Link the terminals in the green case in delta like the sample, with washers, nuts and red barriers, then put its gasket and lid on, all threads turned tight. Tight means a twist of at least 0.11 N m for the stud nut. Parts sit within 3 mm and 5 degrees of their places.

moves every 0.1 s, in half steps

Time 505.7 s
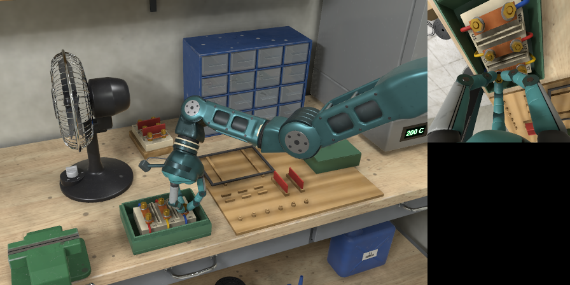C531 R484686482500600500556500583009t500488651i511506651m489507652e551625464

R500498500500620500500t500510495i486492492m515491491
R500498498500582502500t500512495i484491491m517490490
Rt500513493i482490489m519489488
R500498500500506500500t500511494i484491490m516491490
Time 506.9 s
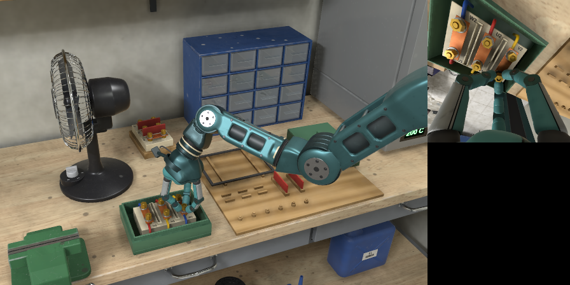C531 R484686482500600500589500546014t500485652i514508652m487508652e557632459

R498500502500374500500m504498500
R498500500500378500500
R498498498498418502500t500503499i496498498m503498498
R498496498498470502500t500508496i489494494m510494493
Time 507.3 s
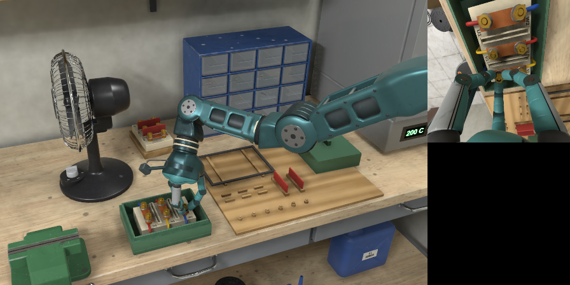C531 R484686482500600500531500595013t500485652i513508652m488507653e546619466

R500500500500538500500t500513493i483490489m517490488
R500500500500592498500t500512494i482490489m518490488
R500498500500620500500t500509496i486492492m515491491
R500498500502624500500t500508496i488493493m512493492
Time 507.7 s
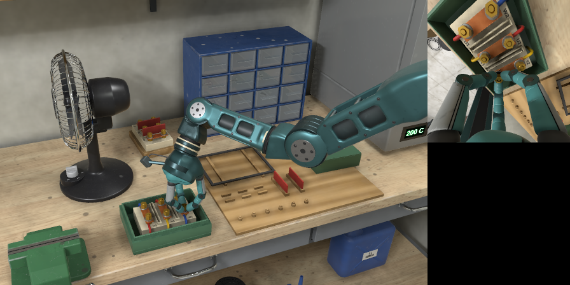C531 R484687482501600500572500569009t500487651i511506651m489506652e554628462

R500498500502626500500t500503499i495497498m505497498
R500498500500614502500t500500499i501500500m499500500
R500498498500536502500t500499500
R502498498500444500500t500498499i501501499m499501499
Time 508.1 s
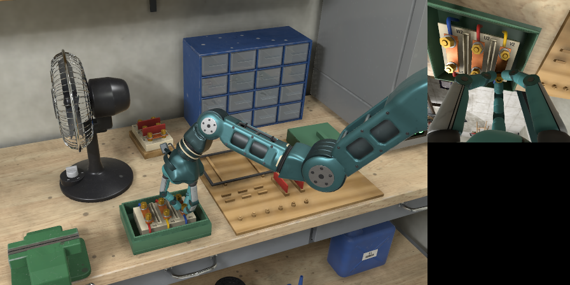C531 R484686482500600500599500510012t500486651i513508652m488507652e560636455

R502500500500390498500t500498499i501501499m498501499
R500500502500376500500t500497502i501500501m501499501
R498500500498374500500t500496502i502501501m503498501
R498500500498380500500
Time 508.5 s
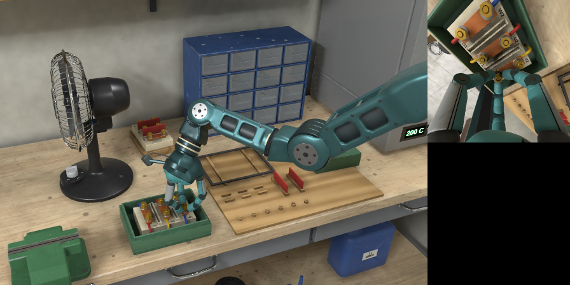C531 R484687483501600501560499580016t500482652i515508652m488507653e552626463

R498498498498418502500
R498498498498470502500t500506498i493496497m507496496
R500500500500538500500t500512495i486492493m514492491
R500500502502592500500t500515493i481489489m520489487
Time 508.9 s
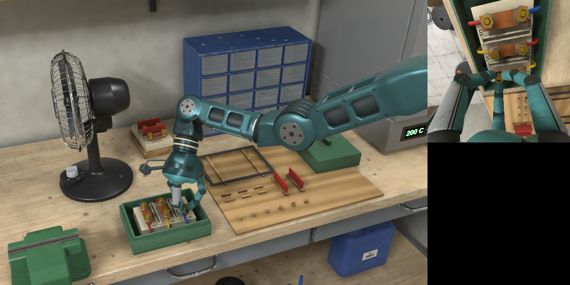C531 R484686482500600500538500592010t500486651i512507651m489506653e547620466

R500498500500618500500m519489487
R500498498500624500500t500508496i488493492m515491490
R500498498500626500500t500503499i495497498m506497497
R500498498500616502500t500499500i501500500m499500500
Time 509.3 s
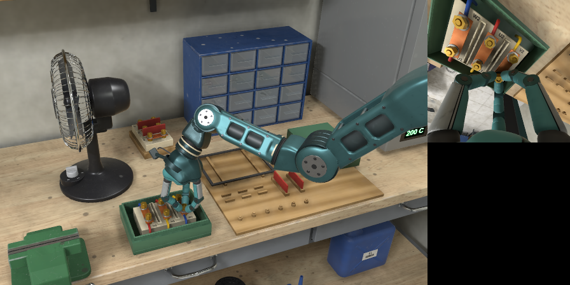C531 R484687482501600500595499532009t500487650i511507651m489506652e558634457

R500498498500538502500t500499500i501501500m499501500
R500500498502444500500t500498500i501501500m499501500
R500502500502388498500t500498500i501500499m498501500
R500500502500374500500t500496502i501501501m502499500
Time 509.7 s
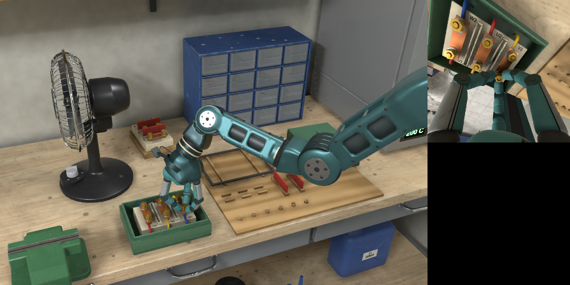C531 R484686482500600501589499546015t500484651i514508652m487507653e557632458

R498500502498374500500m505497500
R498498502498380500500i501501501
R498498498498418500500t500504498i495497497m506497496
R498498498500470502500t500510496i488493493m513493491
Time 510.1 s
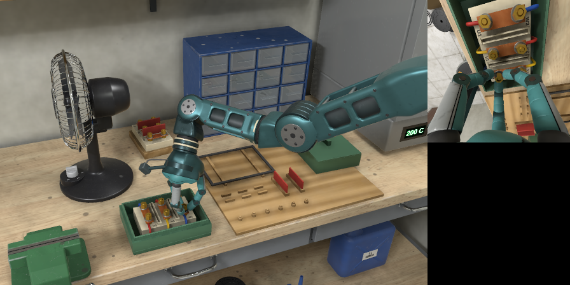C531 R484686482500600500531500595015t500482652i514508652m488507654e546618467

R500500502500538500500t500514493i482490489m519489486
R498498502500592500500
R500498500502620500500t500507497i487493493m516491490
R500496500502626500500t500506497i490494494m513492492
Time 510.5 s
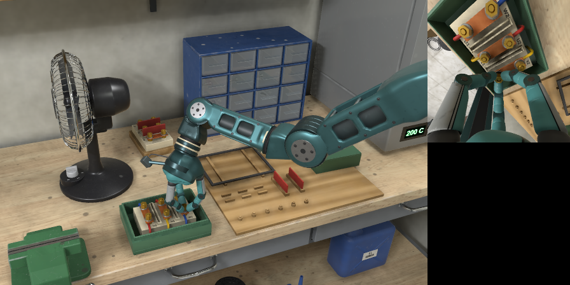C531 R484687482501600500572500569009t500487650i511507651m490506652e554629462

R500498500500626500500t500502499i496498498m505497497
R500498500500614502500t500500499i500500499m499500500
R500498500502536502500t500499500i501500500
R500498498500444500500t500498500i501501500m499501500
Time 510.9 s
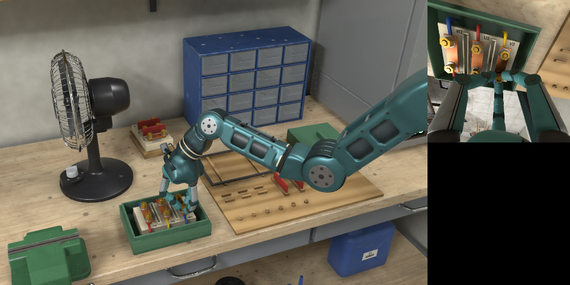C531 R484686482500600500599500510012t500486650i513508651m488507653e560636455

R500500500500390498500
R500502502500376500500t500495502i503502501m502499500
R500502502498374500500i502501501m501499499
R498498500498380500500t500502500i495497498m508495496
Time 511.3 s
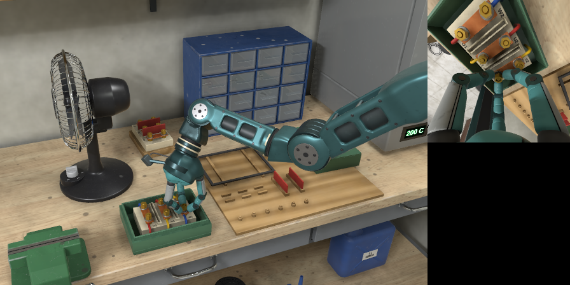C531 R484687483500600501561499580017t500481652i515509652m487507653e552626463

R498496498498418500500t500510496i487492493m515491491
R501498496498470500500t500514494i483490490m519489488
R500500498500536500500t500510495
R498498500500590500500
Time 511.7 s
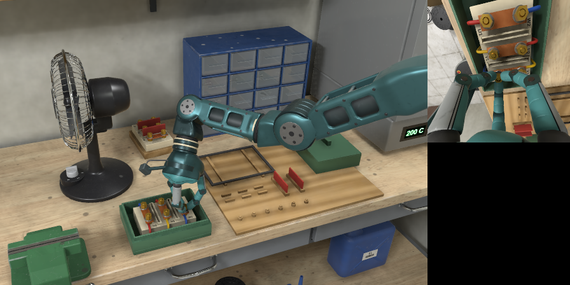C531 R484687483500600500538500592009t500487650i511506650m490506652e547620466

R500498498500620500500
R500498498500626500500t500507497i489494494m514492491
R500498498502626500500t500503499i496498498m506497497
R498498498502614502500t500499500i500500499m499500500
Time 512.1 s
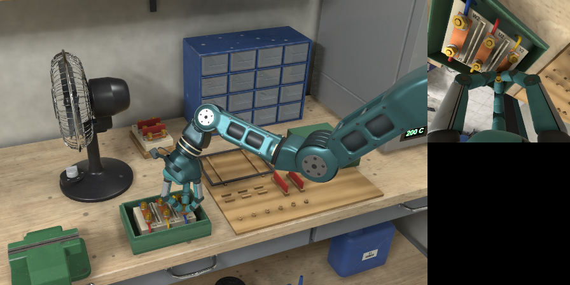C531 R484687482501600500595499531009t500486651i511507650m489506652e559634457

R498498498502536502500i501500500m499501500
R500500500500450500500t500498500i501501500m499501500
R500500502500434500500
R498500502500466500500
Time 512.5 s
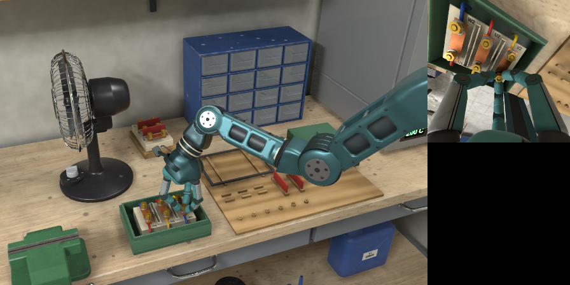C531 R484686482500600500593500536014t500484651i514508651m487507652e558634457

R500502500500492500500i499500499
Rt500501500m500500499
hold
R500500500500496500500
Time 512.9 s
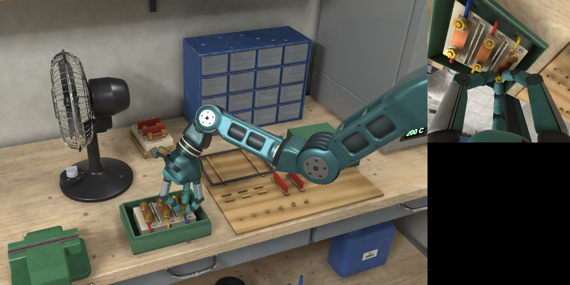C531 R484686482500600500592500539014t500485651i514508650m487508652e558633458

R500500500500456498500
R502500500500410498500t500498502i503502502m501500501
R500500502498382500500t500496502i504502502m503498501
R498500500498380500500
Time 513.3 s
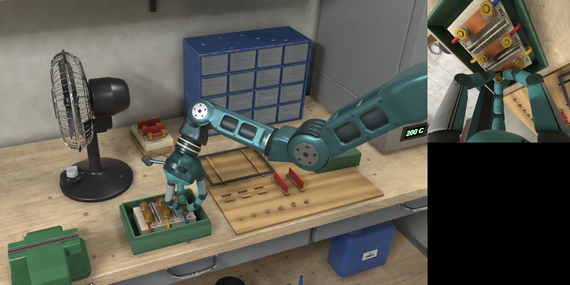C531 R484687482500600501560499580017t500483652i516509652m487507653e552626463

R498498500498418502500m505497500
R498498498500470502500t500503499i497498499m504498498
R500500500500538500500t500509496i490494495m512493492
R500500500502592498500t500514494i483490491m518490488
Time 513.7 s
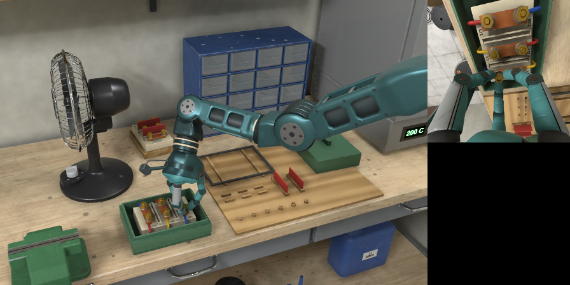C531 R484687482500600500538500592012t500485651i514508651m489506653e547621466

R498500500500620500500t500512494i485491491m519489487
R498498500500626502500t500509496i490494494m514492491
R498498500500626502500t500503498i496498498m505497497
R498496500502614502500t500499500i501501500m499500500
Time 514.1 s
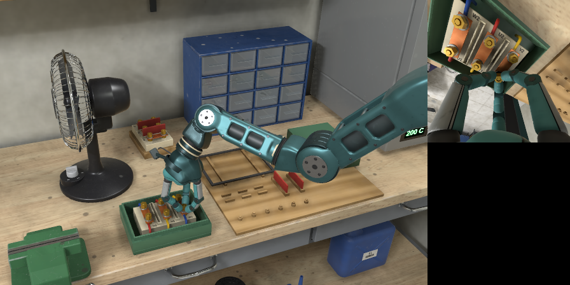C531 R484687482501600500595500531009t500486651i512507650m490506652e559634457

R498498500502536500500t500498500i502501500m499501500
R500498500500444500500t500498500i502501500m499501500
R502502500500388498500t500498500
R500502502498376500500t500499502i502501502m502499500
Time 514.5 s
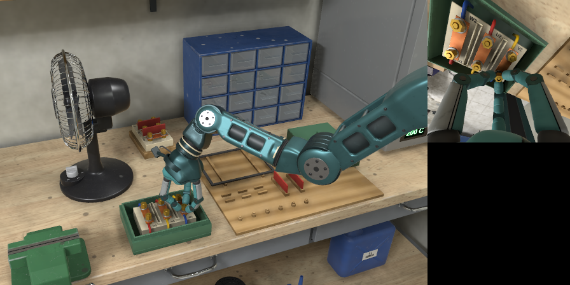C531 R484686482501600501589499546015t500484651i514508650m487507653e557632459

R498500500498376500500t500501502i500500503m501500500
R498498500498382502500t500502501
R500498498498418500500t500505500i497498500
R500498498498466500500t500505500i495497500
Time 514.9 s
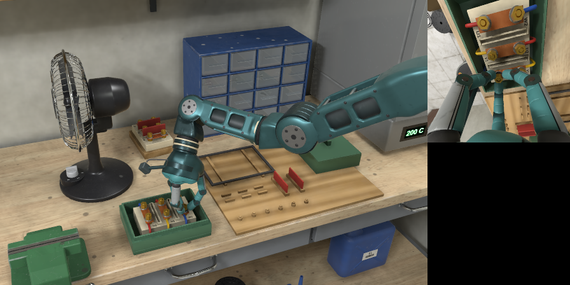C531 R484686483500600500532500595014t500486652i514508653m487508653e546619466

R500500498500530500500t500501500i495497500
R502502500500586500500t500499500i495497500
R504502501500618500500t500506497i495497497m508495496
R502500498498626500500t500509496i492495494m511494494
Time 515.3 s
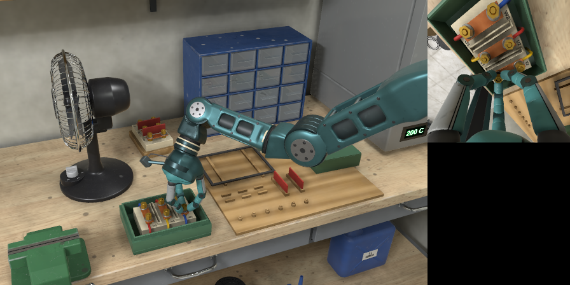C531 R484686483500600500571500571011t500486653i511506653m487507653e554628462

R503500496500626500500t500504498i497498498m504498498
R500500498500620500500t500499500i501500501m498501501
R500498498500546502500t500498500i501501501m497502501
R500500498500452500500t500497500i502501500m497502500
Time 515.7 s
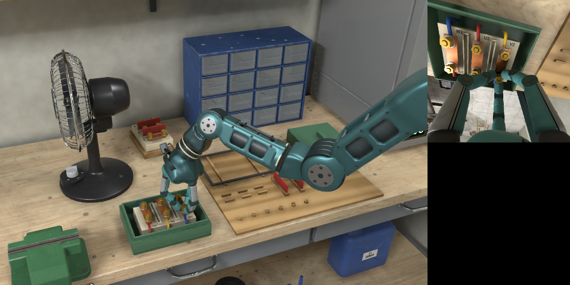C531 R484686482500600499600500509014t500486653i513508654m486508653e560636455

R502502500502392500500t500497500i501501499m497502500
R500500502500376500500t500503499i497498498m503498499
R498500502500378500500t500506500i498499499m506497499
R496498501500380500500t500501500
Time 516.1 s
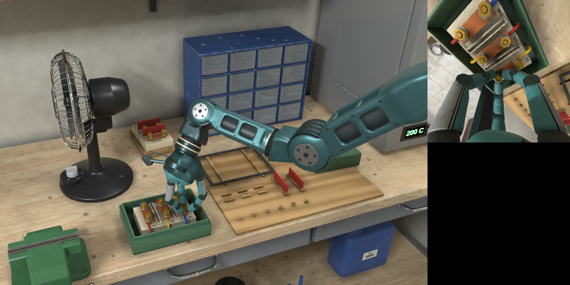C531 R484687482500600500563499578014t500485653i513508653m487508653e552626463

R500498498498414502500t500502499i497498499m502499499
R500498498498460502500t500507496i490494495m509495495
R500500500500526500500t500512494i484491490m516491490
R500500502502582498500t500510495i485492491m514492491
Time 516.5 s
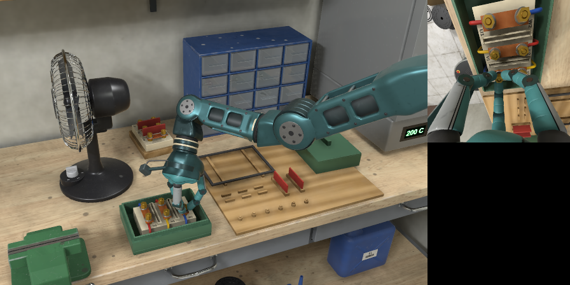C531 R484687482500600500536500593009t500488652i511507652m488507652e547620466

R500498500500616500500i487492492m513492492
R502498500500626500500
R502498500500626500500t500504498i494497497m506497497
R500498498500622500500t500499500i499500500m499500500
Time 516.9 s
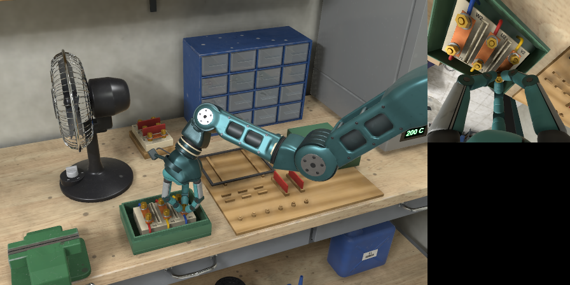C531 R484687482501600500593499536009t500488652i511507652m489507652e558633458

R500498498502554502500i501500500
R502500498502460500500t500498500i501501500m499501500
R502500500500396498500t500498500i501501499m498501500
R500500502500378500500i499499499m501500500
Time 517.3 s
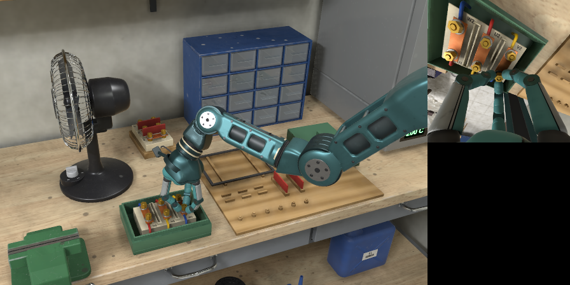C531 R484686482501600500591499542015t500484652i514508653m487508652e558633458

R498500502500376502500i499500500m504498500
R498500502500378500500
R498498500498410500500t500501500i498499499m502499499
R498496498498456500500t500506497i491495495m508495494
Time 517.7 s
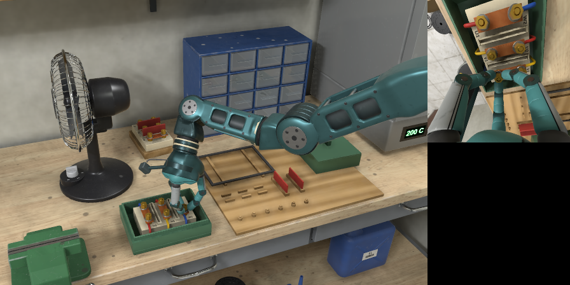C531 R484687482500600500533500594013t500484652i513508653m488507653e546619466

R500500500500518500500t500512495i485491491m515491490
R500500500500576500500t500513493i482490488m518489487
R500498500500614500500t500509495i486492491m515491490
R500498500500626500500t500509495
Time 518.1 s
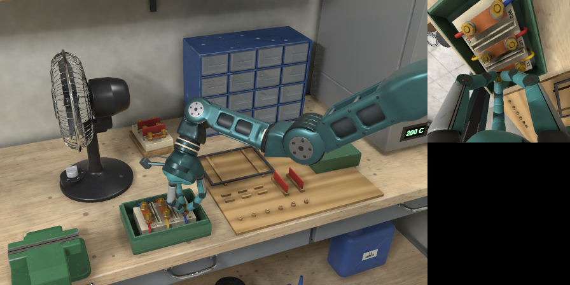C531 R484687482501600500567500574009t500487651i511506651m489506651e553627463

R500498498502626500500t500505498i493496496m507496496
R500498498502624500500t500500501i500500501m500500501
R500498498500564502500t500499500i501500500m499501500
R500498498500470502500t500499500i501501500m499501500
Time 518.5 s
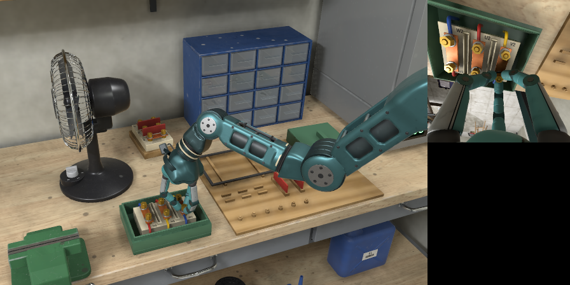C531 R484686482500600500600500508012t500486652i513508652m488507653e560636455

R502500500500400500500t500498499i501500499m498501499
R500502502500376500500t500498500i501500500m499500500
R500502502500374500500t500498501m503498501
R498500500500378500500t500498501
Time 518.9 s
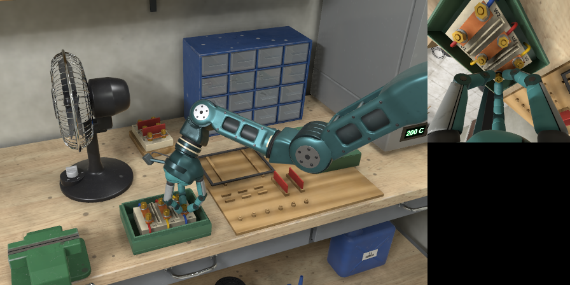C531 R484687483500600501566499575015t500483652i514508652m487508652e553627462

R498496498498406500500m504498500
R498496498498450500500t500503499i496498498m504498497
Rt500509496i489494494m512493492
Rt500514494i483490490m518490488
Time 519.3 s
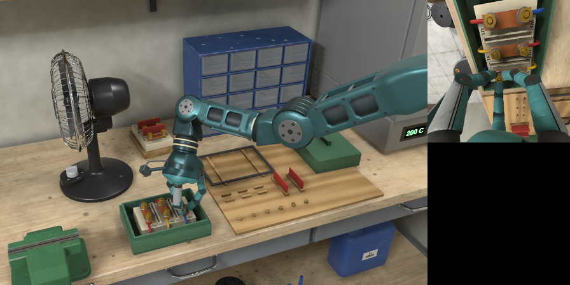C531 R484687482500600500528500596011t500486651i513507651m489506653e545617467

Rt500512494i483490489m519489487
Rt500506497i489494494m513492492
hold
R498498500500526500500
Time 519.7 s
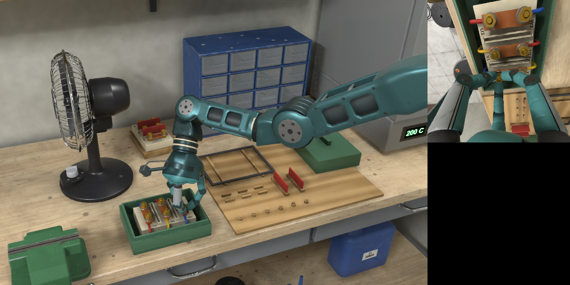C531 R484687482500600500528500596009t500487650i512507651m489506652e545617467

R500498500500570500500t500507497i487493493m515491491
R500498500502606500500t500509495i485491491m518490488
R500498500502622500500t500510494i484491490m519489487
R500498500500624502500t500506497i491495495m511494494
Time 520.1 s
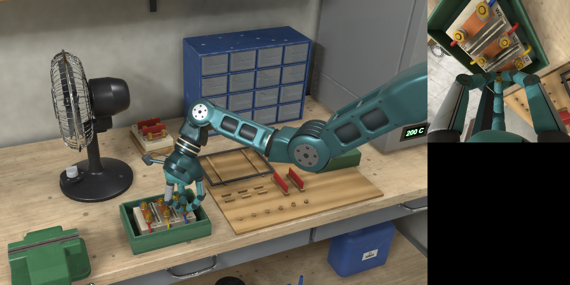C531 R484687482501600500579499561009t500487650i511507651m490506652e555630461

R500498500500626502500t500501500i499500500m501500500
R500498500500582502500t500499500i501500500m499501500
R500500498500488500500t500498500i501501500m499501500
R502500500500410498500t500498500i502501499m499501499
